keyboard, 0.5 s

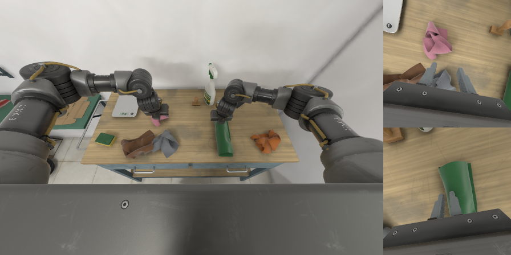R 158 643 432, 0 97 26, 100 0 1, 14. L -169 572 427, 0 93 38, 100 0 0, 50. Base. Head 0 59. Camera 1573, 0 86 52, 100 0 0

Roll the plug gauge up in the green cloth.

R> a1 f1 w1
